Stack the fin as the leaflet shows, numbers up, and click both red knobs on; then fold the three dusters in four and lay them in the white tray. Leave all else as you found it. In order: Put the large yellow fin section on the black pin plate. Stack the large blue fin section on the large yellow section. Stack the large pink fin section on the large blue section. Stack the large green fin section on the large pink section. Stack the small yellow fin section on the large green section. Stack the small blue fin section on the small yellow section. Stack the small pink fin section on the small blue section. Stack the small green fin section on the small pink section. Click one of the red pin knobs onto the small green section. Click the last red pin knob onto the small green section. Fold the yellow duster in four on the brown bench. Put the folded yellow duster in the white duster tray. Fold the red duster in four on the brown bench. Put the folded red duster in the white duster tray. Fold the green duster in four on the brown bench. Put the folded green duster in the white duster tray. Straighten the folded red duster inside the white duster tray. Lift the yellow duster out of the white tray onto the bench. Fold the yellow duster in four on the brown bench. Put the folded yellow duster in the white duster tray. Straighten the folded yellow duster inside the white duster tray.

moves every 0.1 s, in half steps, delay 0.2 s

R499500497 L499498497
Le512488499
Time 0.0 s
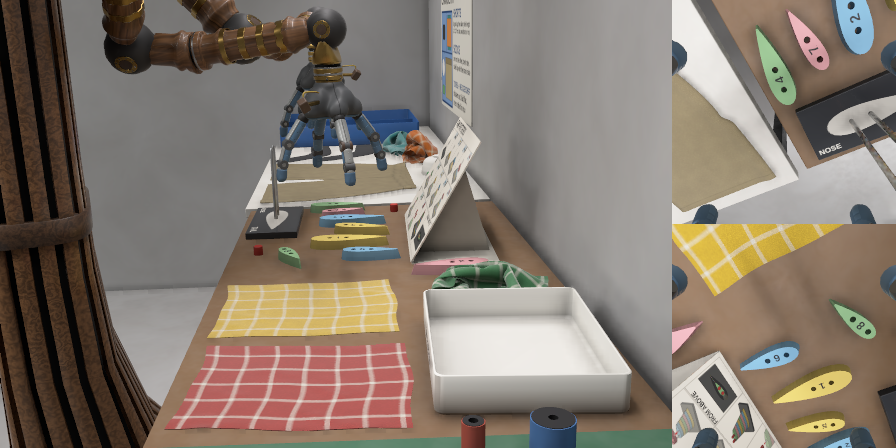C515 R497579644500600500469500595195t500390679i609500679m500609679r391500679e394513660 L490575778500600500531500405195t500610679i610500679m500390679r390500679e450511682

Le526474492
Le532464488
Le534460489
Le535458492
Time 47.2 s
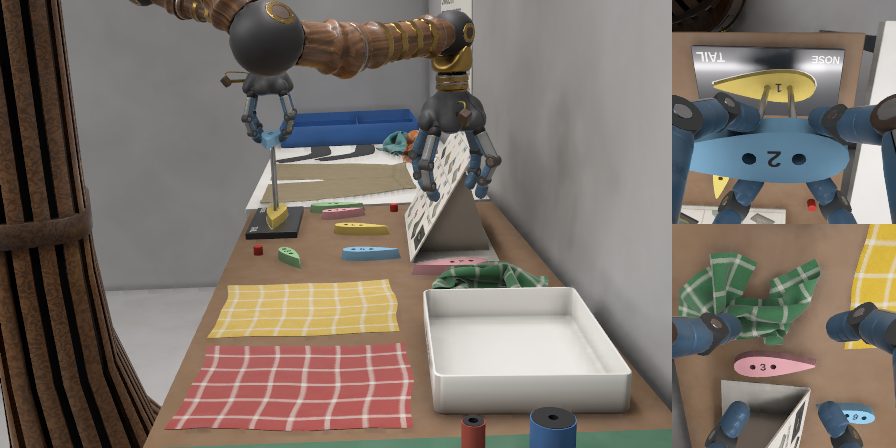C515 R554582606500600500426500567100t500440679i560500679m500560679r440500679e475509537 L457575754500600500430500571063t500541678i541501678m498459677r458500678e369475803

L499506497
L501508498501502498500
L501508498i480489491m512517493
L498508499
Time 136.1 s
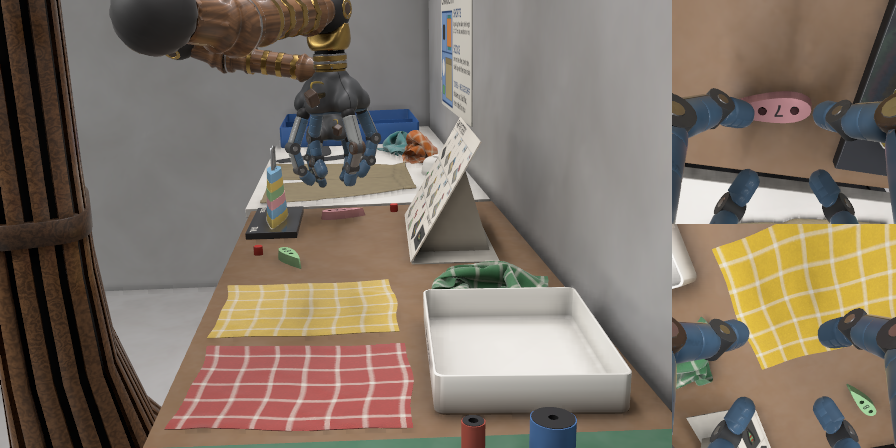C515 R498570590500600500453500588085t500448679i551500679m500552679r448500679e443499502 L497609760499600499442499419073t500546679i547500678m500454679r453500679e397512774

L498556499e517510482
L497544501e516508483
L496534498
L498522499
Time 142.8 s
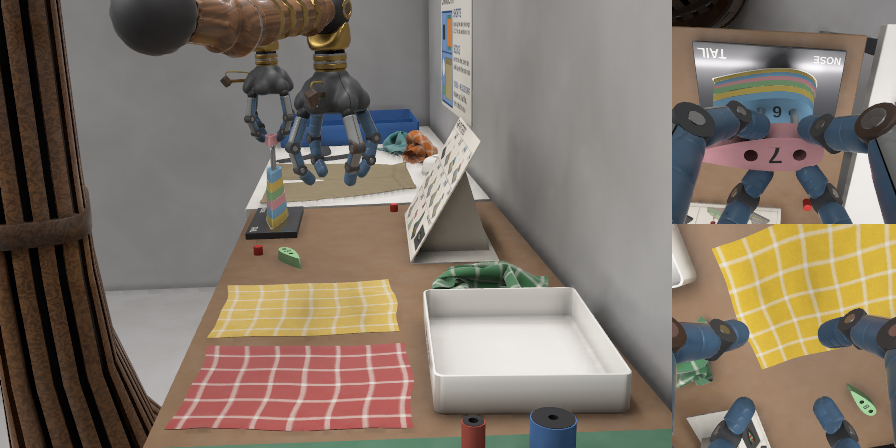C515 R499570590500600500453500588085t500448679i551500679m500552679r448500679e443499502 L457575753500600500427500568039t500529677i531502677m498471678r470499677e371473804

L498498499503500499500
L499500497505502498500
L499500497507504499500
L499500497509504500500
L499502497509502500500
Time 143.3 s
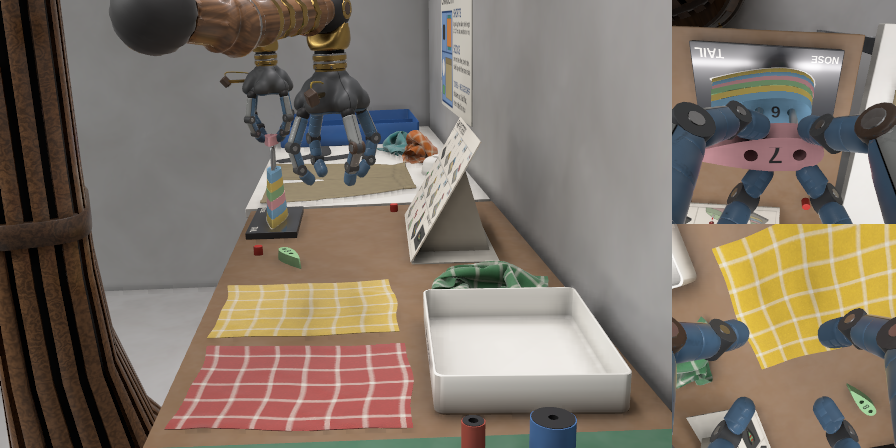C515 R498570590500600500453500588085t500448679i551500679m500552679r448500679e443499502 L457575753501600502427499569039t500529677i531502677m498471678r470499677e371474804

L499504497
L498506499
L498508499
L498508499
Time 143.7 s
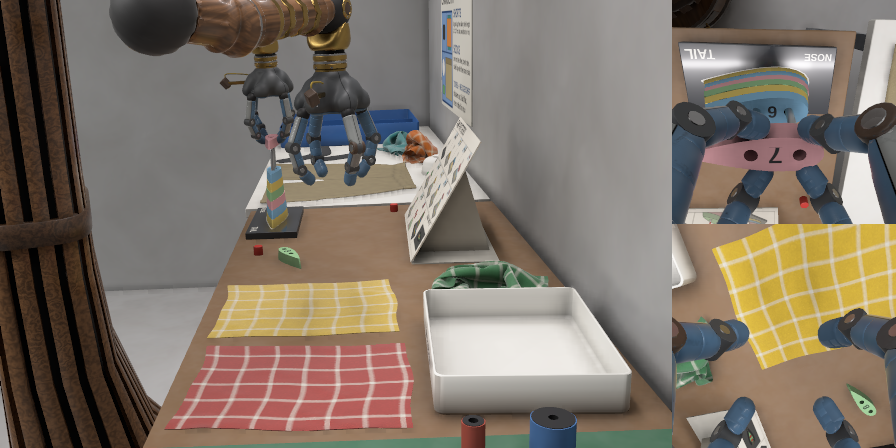C515 R499570590500600500453500588085t500448679i551500679m500552679r448500679e443499502 L457576753501600507429496570039t500529677i531502677m498471678r470499677e374474804

L498508499
L498510499
L498510499
L498510499
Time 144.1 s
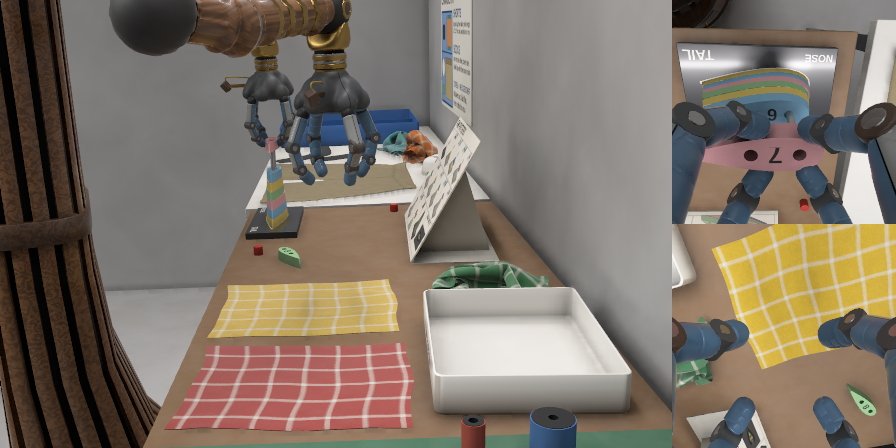C515 R498570590500600500453500588085t500448679i551500679m500552679r448500679e443499502 L457578753501600507428496570039t500529677i531502677m498471678r470499677e374475803

L498510499
L498510499
L496510498
L496510498
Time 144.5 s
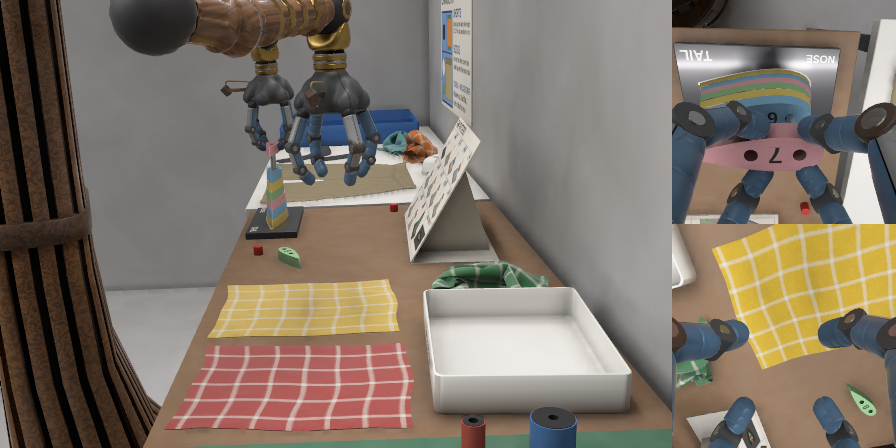C515 R498570590500600500453500588085t500448679i551500679m500552679r448500679e443499502 L457581753501600507428496570039t500529677i531502677m498471678r470499677e374476803

L498508499
L498508499
L498510499
L498510499
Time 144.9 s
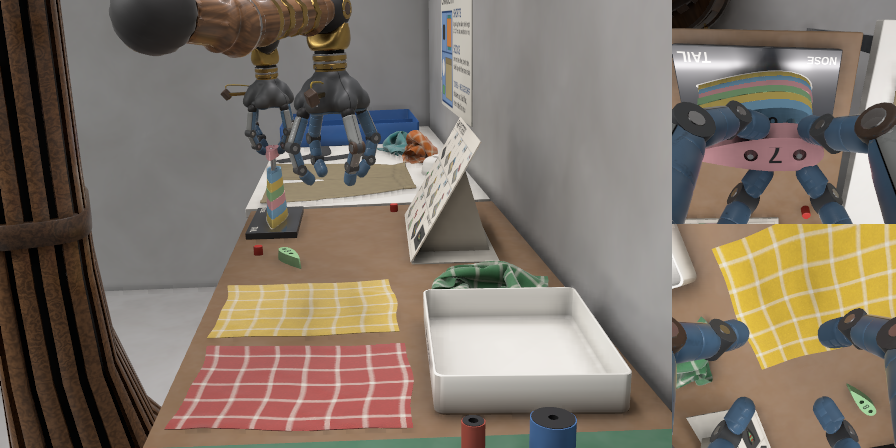C515 R498570590500600500453500588085t500448679i551500679m500552679r448500679e443499502 L457583753501600507428496570039t500529677i531502677m498471678r470499677e374478802

L498510499
L498510499
L498510499
L498508499
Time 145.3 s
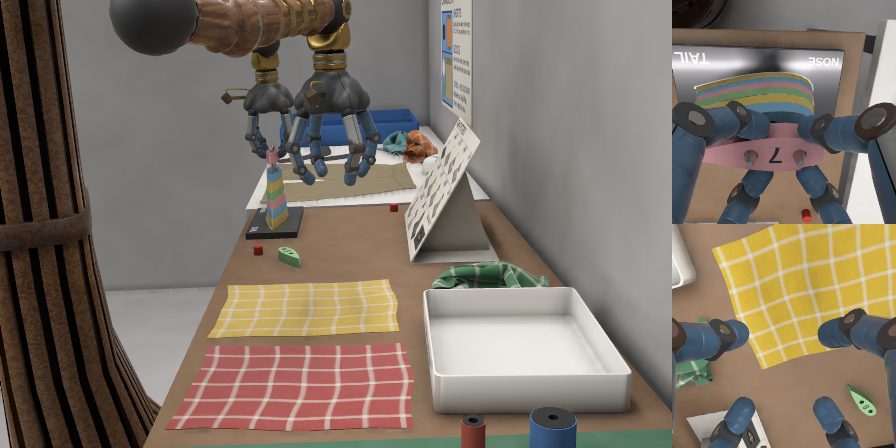C515 R498570590500600500453500588085t500448679i551500679m500552679r448500679e443499502 L457586753501600507428496570039t500529677i531502677m498471678r470499677e375479801

L498508499
L498510499
L498510499
L498510499
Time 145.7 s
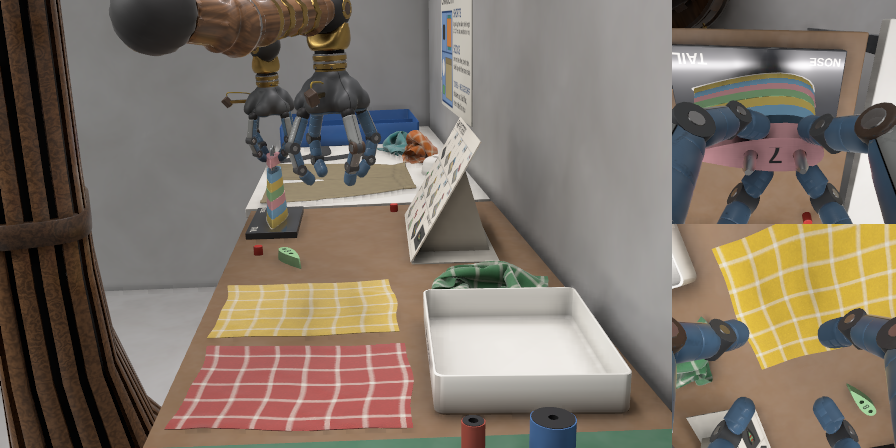C515 R498570590500600500453500588085t500448679i551500679m500552679r448500679e443499502 L457588753501600507429496570039t500529677i531502677m498471678r470499677e375480801

L498510499
L498508499
L498506499
L498504499
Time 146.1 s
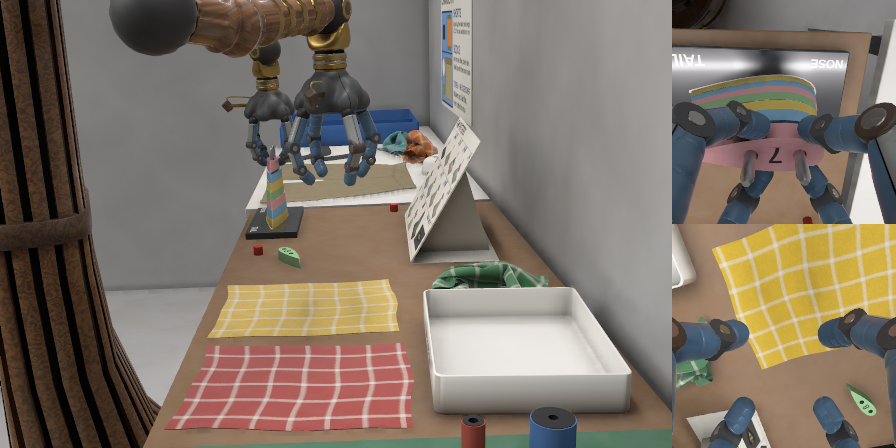C515 R498570590500600500453500588085t500448679i551500679m500552679r448500679e443499502 L457591753501600507429496570039t500529677i531502677m498471678r470499677e375481800

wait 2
Lt499489495i484489492m511518491r514509493
Lt500496498i493496497m504508497r506504498
Lt500501500i501500500m500499500r499500500
Lt500501500
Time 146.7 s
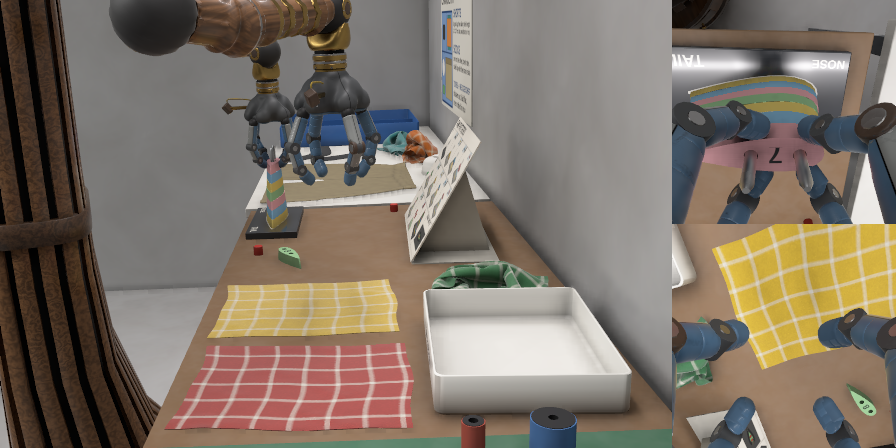C515 R498570590500600500453500588085t500448679i551500679m500552679r448500679e443499502 L457592753501600507429496570039t500529677i531502677m498471678r470499677e375482800

Lt500501500i502499500m501498500r499501500
Lt500502500i502499500m501498500r498501500
Lt500505500i505499500m501495500r496501500
Lt500513500i513498501m502486500r487501500
Lt500512501i513498501m502486500
